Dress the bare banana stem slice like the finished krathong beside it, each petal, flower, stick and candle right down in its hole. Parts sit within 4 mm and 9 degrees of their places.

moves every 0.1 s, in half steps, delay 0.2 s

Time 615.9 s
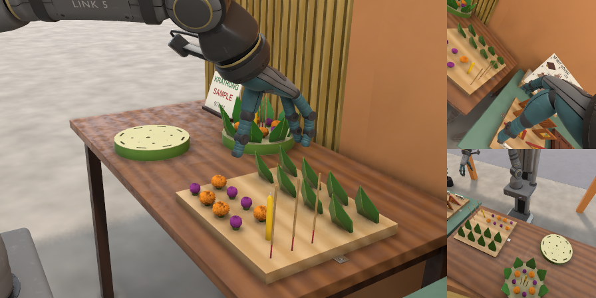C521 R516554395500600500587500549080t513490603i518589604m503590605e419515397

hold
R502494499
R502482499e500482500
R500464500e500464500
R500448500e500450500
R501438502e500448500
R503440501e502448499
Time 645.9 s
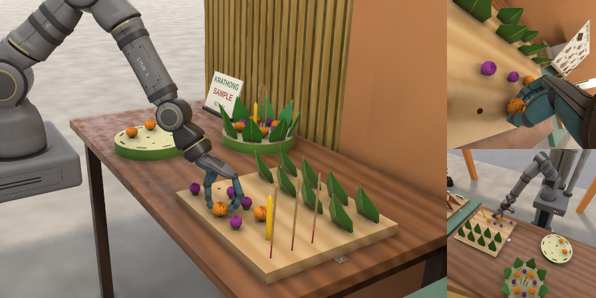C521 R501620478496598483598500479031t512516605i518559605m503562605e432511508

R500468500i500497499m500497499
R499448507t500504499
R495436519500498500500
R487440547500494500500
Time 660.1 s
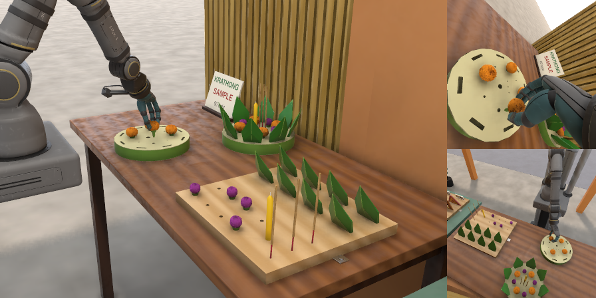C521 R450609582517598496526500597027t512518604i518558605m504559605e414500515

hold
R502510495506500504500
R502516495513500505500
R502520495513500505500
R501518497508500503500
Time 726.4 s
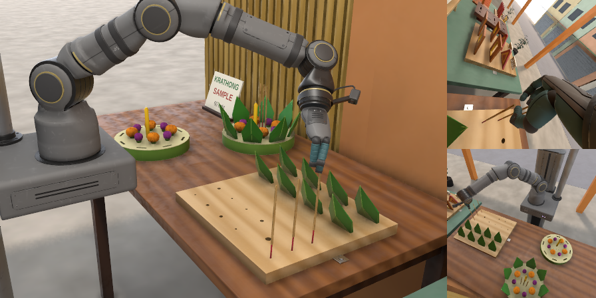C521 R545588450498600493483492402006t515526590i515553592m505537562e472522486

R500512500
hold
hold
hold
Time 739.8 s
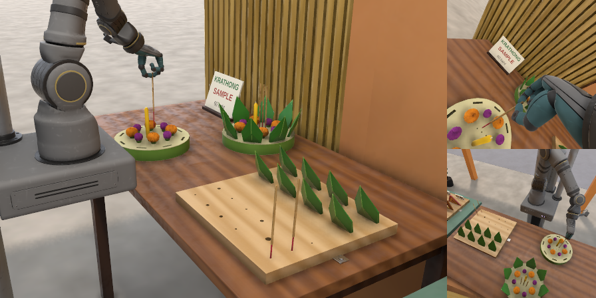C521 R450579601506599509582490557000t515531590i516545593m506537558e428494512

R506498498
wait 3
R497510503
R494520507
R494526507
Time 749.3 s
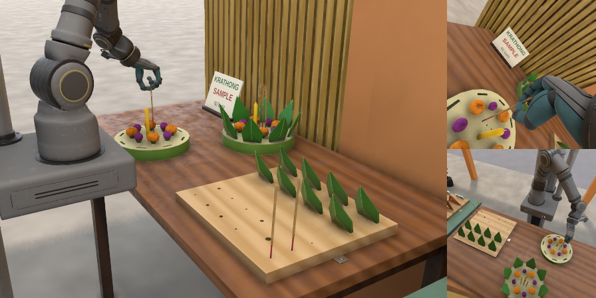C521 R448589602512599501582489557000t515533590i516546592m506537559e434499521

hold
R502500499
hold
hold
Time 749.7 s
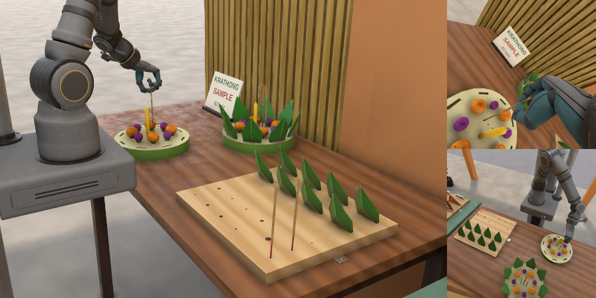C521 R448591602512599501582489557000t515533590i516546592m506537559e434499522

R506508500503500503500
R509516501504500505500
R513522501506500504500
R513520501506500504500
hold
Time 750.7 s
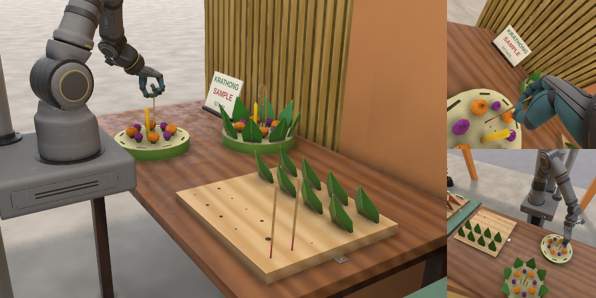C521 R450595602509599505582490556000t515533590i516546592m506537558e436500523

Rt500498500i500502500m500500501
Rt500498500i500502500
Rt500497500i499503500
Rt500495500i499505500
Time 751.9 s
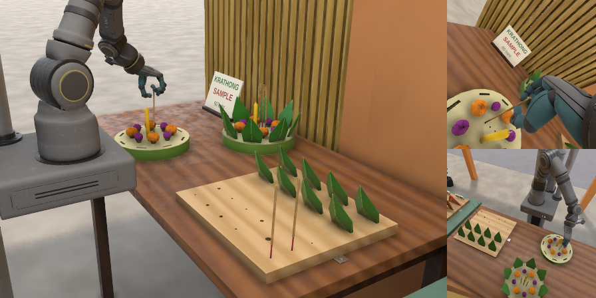C521 R450594602509599505582490556006t515526590i515553592m506536562e436500523

R519426473502502499500
R534442447500506500500
R559464414500512500500
R580480395500518500500
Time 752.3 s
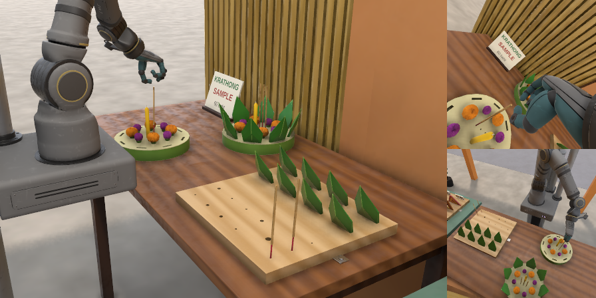C521 R452582600509599506582489556006t515526590i515553592m506536562e431496516

R599492385500526500500
R610498384499534503500
R617500390499540503500
R620500393498542501500
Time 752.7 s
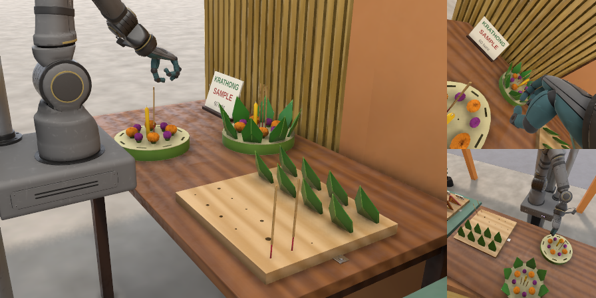C521 R463578585510599505587489548006t515526590i515553592m506536562e418492504

R623502394500542500500
R622502392500542500500
R618502389500544500500
R614500385498544501500
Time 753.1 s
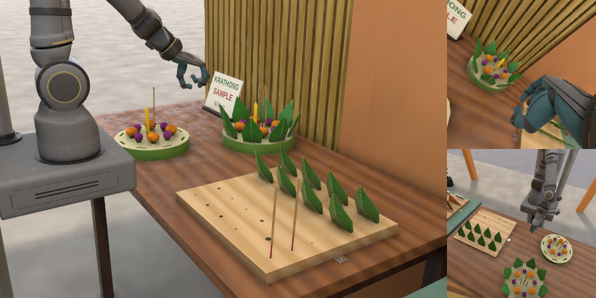C521 R483578565509600503596490526006t515526590i515553592m506536562e416492501

R605500378498546501500
R596498373498546501500
R582500364499546498500
R570500358499546498500
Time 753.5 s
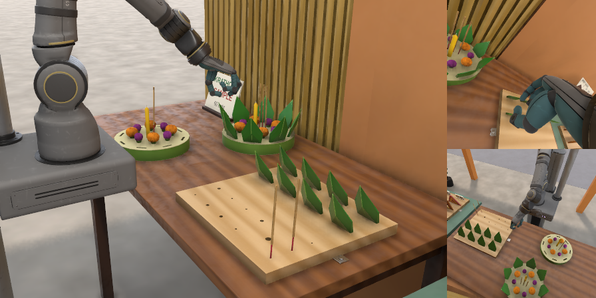C521 R505579542509600500600491496006t515526590i515553592m506536562e422492501

R554502349500546500500
R539500345500546500500
R525500342500546500500
R516500341498544501500
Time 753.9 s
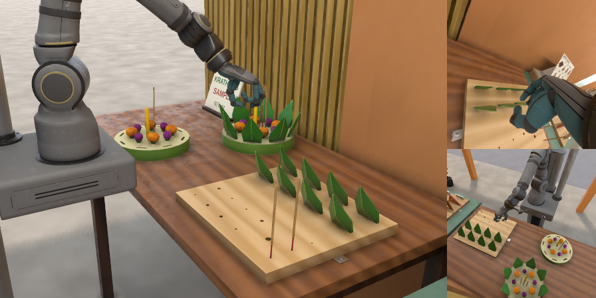C521 R516579521508600498596491472006t515526590i515553592m506536562e426492500

R509500340498544501500
R504500340498542501500
R502500341500542500500
R502500341500542500500
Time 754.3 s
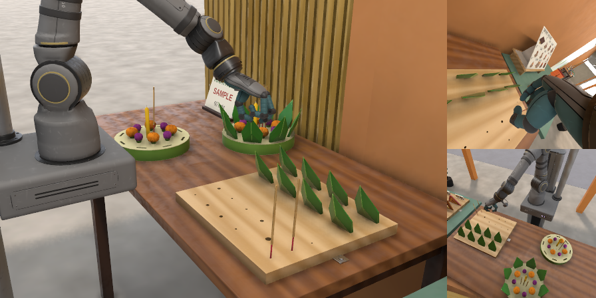C521 R519579489507600496583492445006t515526590i515553592m506536562e427492498

R509500342500538500500
R515502344498534501500
R522506356498526501500e551516461
R525510373498518501500
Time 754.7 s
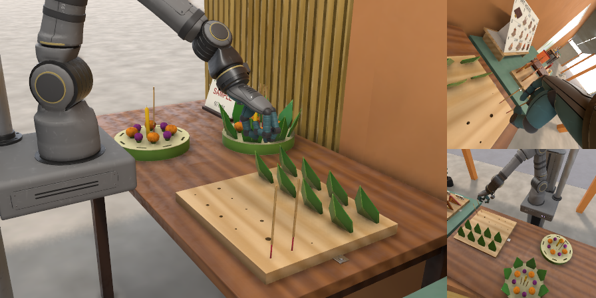C521 R519579465506600495569492428006t515526590i515553592m506536562e431493494

R524520403500510500500
R521526432
R515530463
R507528482
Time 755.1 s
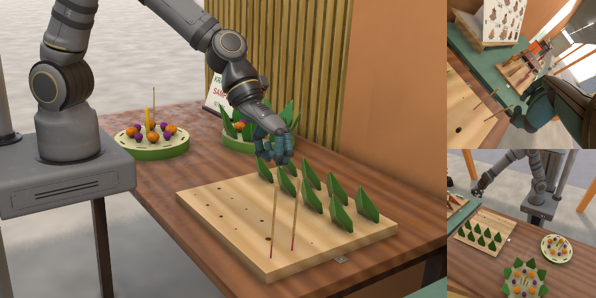C521 R523582440504600494559493420006t515526590i515553592m506536562e440496488

R503520497
hold
hold
hold
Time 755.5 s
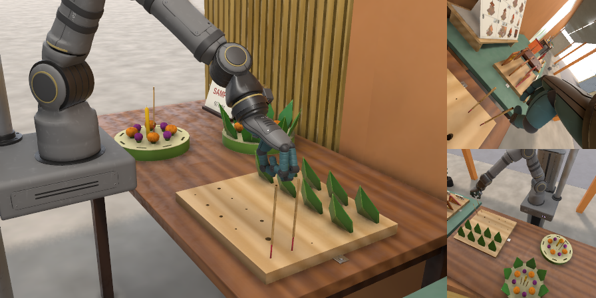C521 R525586437504600494559493420006t515526590i515553592m506536562e444499485

hold
hold
hold
R499500503
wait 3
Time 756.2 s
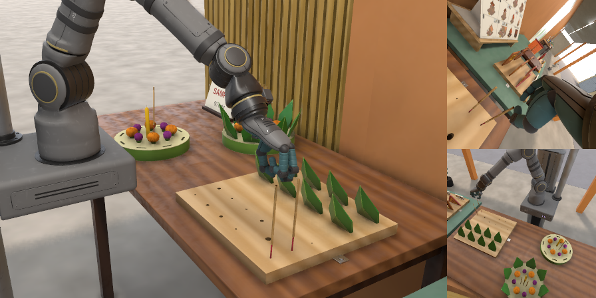C521 R525586437504600494559492420006t515526590i515553592m506536562e445499485

R502496499500508500500
R502492499500518500500
R501488502500534500500
R501488502500548500500
R501486502500562500500
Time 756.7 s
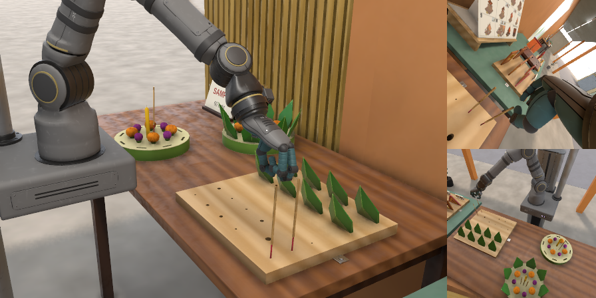C521 R524586437504600494556492417006t515526590i515553592m506536562e445499485

R499486503500568500500
R499494503498564501500
R499502503498558501500
R498508501498546501500
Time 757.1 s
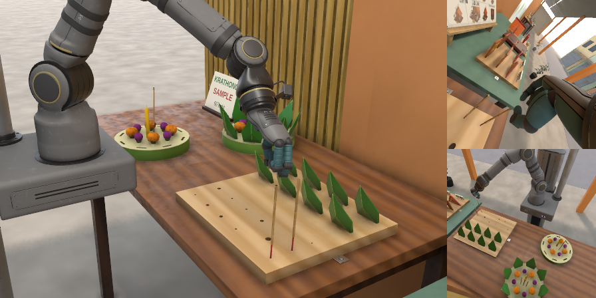C521 R524584437503600493531493405006t515526590i515553592m506536562e449500487

R501508502500536500500
R500512500500522500500
R500514500500512500500
R500512500
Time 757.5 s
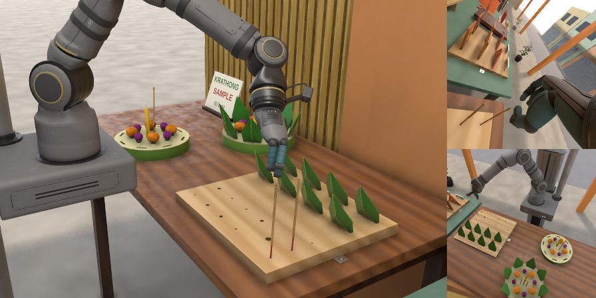C521 R524584437500600492495492400006t515526590i515553592m506536562e455504487

hold
hold
hold
R503502497500474500500
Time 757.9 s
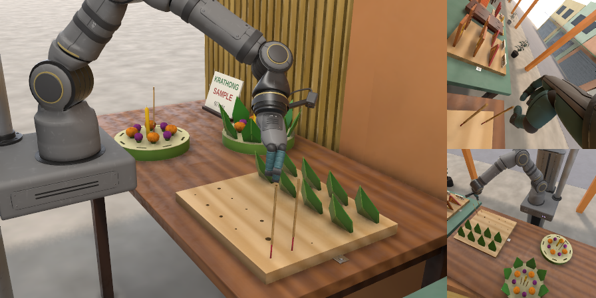C521 R524586437499600492490492401006t515526590i515553592m506536562e457506487

R504506494501446502500
R502510495501424502500
R499514498500420500500
R500520500502420499500
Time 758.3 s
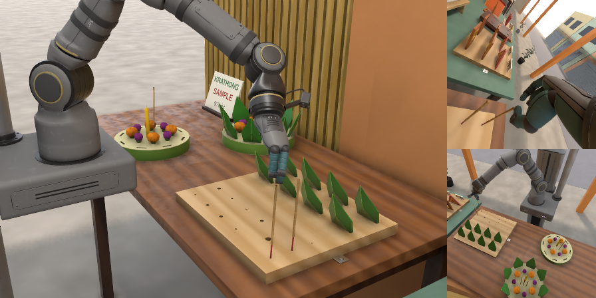C521 R524587437500600492509492401006t515526590i515553592m506536562e455504487

R500526500502424499500
R500526500502446499500
R501522502
R501512502
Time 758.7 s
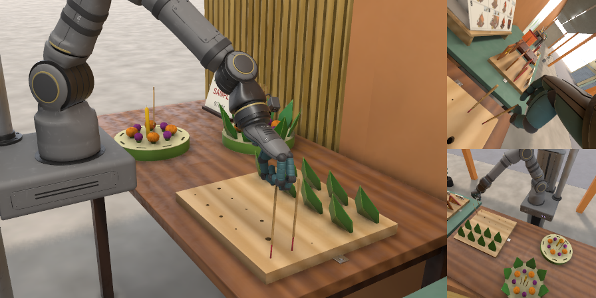C521 R524590436503600493549493413006t515526590i515553592m506536562e448500485

R501506502500500500500
hold
R500500500
hold
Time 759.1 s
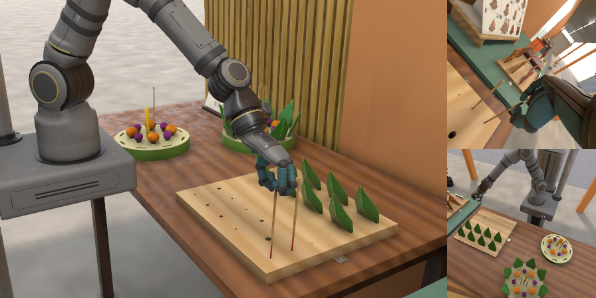C521 R524593437504600494559493419006t515526590i515553592m506536562e448500484

Rt500503500i501497500
Rt500505500i501495500
Ri501495500
Ri500495500
Rt500502500i500495500
Rt500502500i501495499
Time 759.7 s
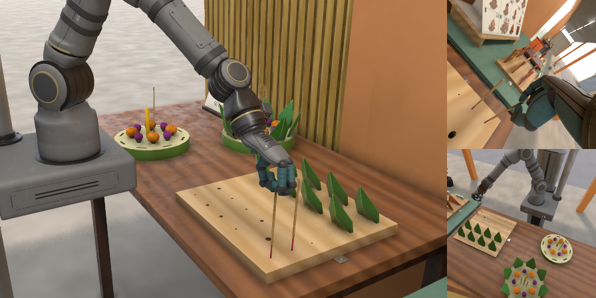C521 R524593436504600494559493419000t515530590i516549592m506536562e448500484

Rt500503500i501495499
Rt500500499i500498499
Rt500501498m500500498
Rm500500497
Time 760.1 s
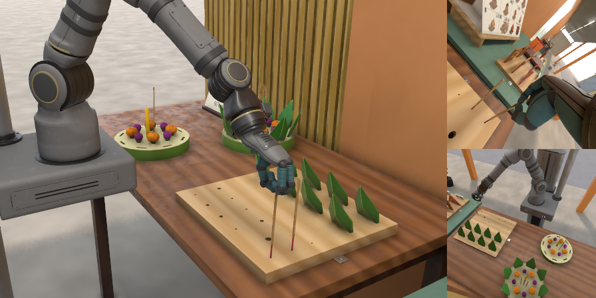C521 R524593436504600494559493419000t515531591i516545592m506536562e448500484

Rt501503499i501497499
R500500500m500500498
Rm500500498
hold
Rt500503499
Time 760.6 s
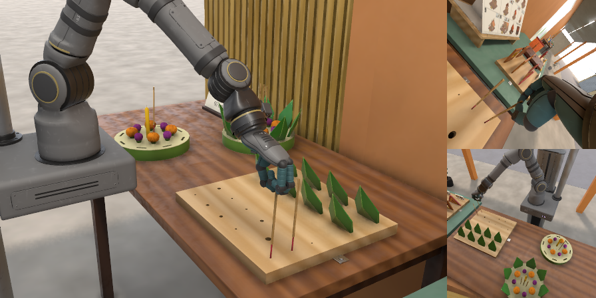C521 R524593436504600494559493419000t515531590i516544592m506537559e448500484

hold
R502496499
R502480499
R503458501
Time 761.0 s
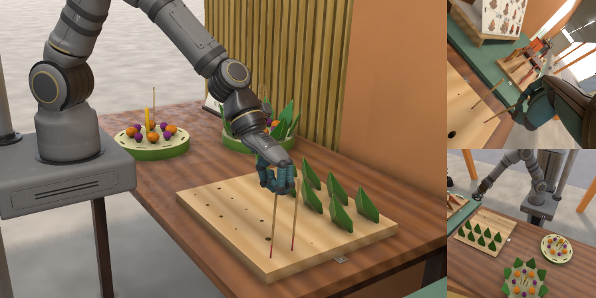C521 R524593436504600494559493419000t515532590i516544592m506537558e448500484

R500436506
R498424516
R486432545500498500500
R475450575500496500500
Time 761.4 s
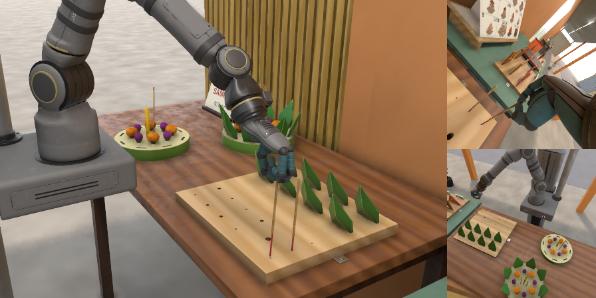C521 R524587436504600494558493419000t515532590i516544592m506537558e445499484

R464470611500492500500
R461484634500488500500
R462492646500482500500
R464494652500480500500
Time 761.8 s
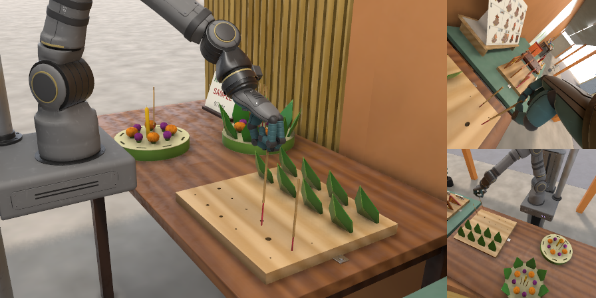C521 R520577450505600494561492421000t515532590i516544592m506537558e435494490

R467496653500478500500
R467496653500478500500
R467496653503476501500
R465496654503476501500
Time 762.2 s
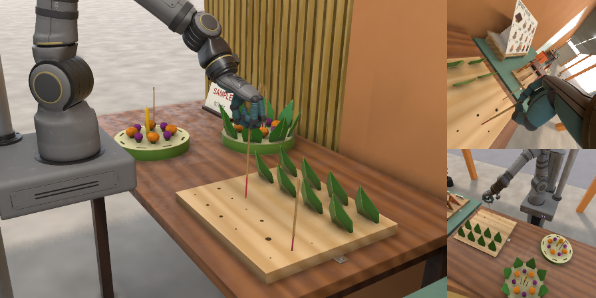C521 R514576477507600494570491429000t515532590i516544592m506537558e424492497

R461496651502476499500
R457496650500476500500
R448496645500476500500
R441494644503476501500
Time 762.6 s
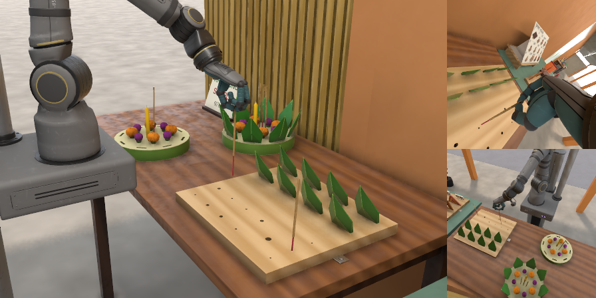C521 R507575503508600495579491440000t515532590i516544592m506537558e417492499

R435494640502476499500
R429494636502476499500
R422494635502476499500
R416496631503476501500
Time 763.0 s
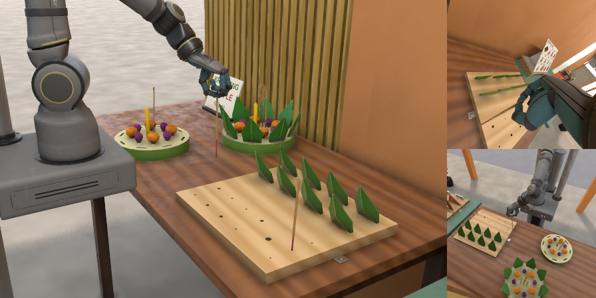C521 R498574525509600496586490450000t515532590i516544592m506537558e413492500

R413496628501476502500
R412496626501476502500
R411494624500476500500
R409494625502478499500
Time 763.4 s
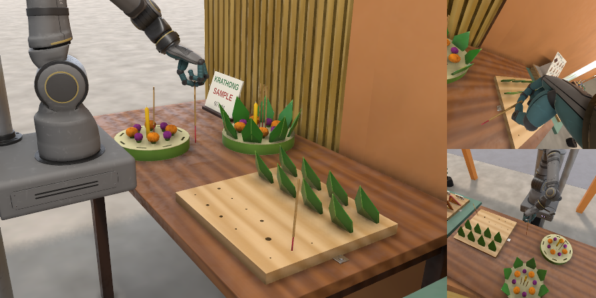C521 R482573551510599498593490465000t515532590i516544592m506537558e413492501

R412494626502480499500
R417496624503482501500e590522564
R429502615e588532576
R442510600503492501500e575540579
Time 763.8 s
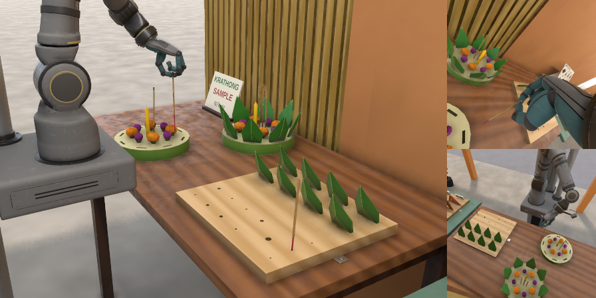C521 R466572574511599500597489477000t515532590i516544592m506537558e423493506

R460522575
R474530552500496500500
R487532527
R494528511
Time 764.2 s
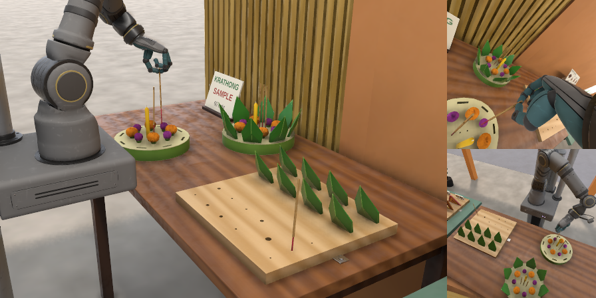C521 R456574591511599501598490482000t515532590i516544592m506537558e436499520

R501518502
hold
hold
hold
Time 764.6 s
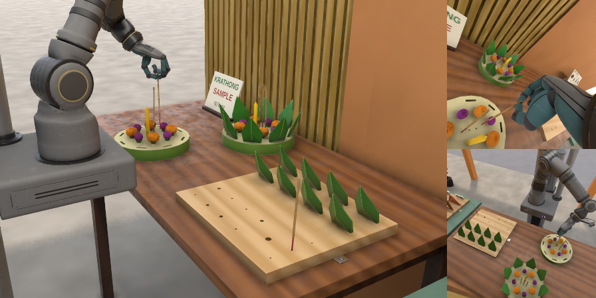C521 R455579593511599500598490483000t515532590i516544592m506537558e439502525

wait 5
R497510499
R491520499
R491526499
R496522500
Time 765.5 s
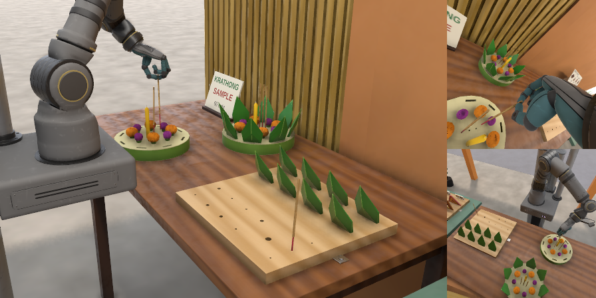C521 R455579593510599501598490482000t515532590i516544592m506537558e439502525

R500516500
R502510499
hold
hold
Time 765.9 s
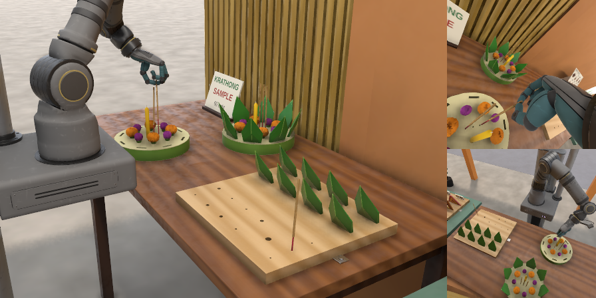C521 R454583593511599501598490482000t515532590i516544592m506537558e440504527

hold
hold
R500500500
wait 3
R504502498
